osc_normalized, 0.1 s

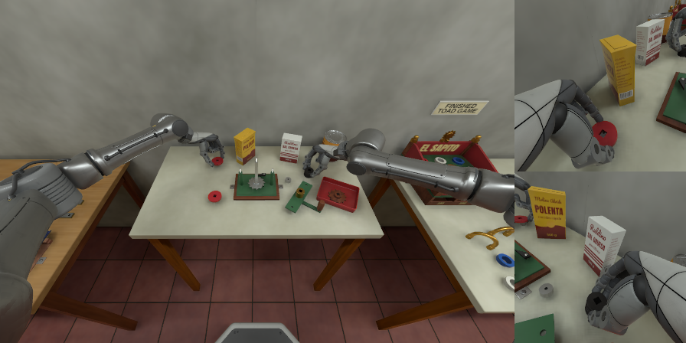R 672 -204 791, -12 36 -93, 95 32 0, 25, tips 15 29 134, 26 70 136, 7 70 135, -12 46 60. L 734 160 792, -21 -31 -93, -82 58 0, 26, tips 13 -20 134, 16 -76 135, 7 -47 74, -11 -44 66. Base. Head 0 46. Camera 137 0 1341, 69 0 -72, 0 -100 0

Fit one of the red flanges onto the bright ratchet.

[0.000, 0.000, 0.000, 0.000, 0.000, 0.000, 0.81, 0.000, 0.000, 0.000, 0.000, 0.000, 0.000, 0.000, 0.000, 0.000, 0.000, 0.000, 0.000, 0.001, -0.001, 0.008, 0.000, 0.000, 0.000, 0.79, 0.000, 0.000, 0.000, 0.000, 0.000, 0.000, 0.000, 0.000, 0.000, 0.000, -0.003, -0.006, 0.000, 0.000, 0.000, 0.000, 0.000]
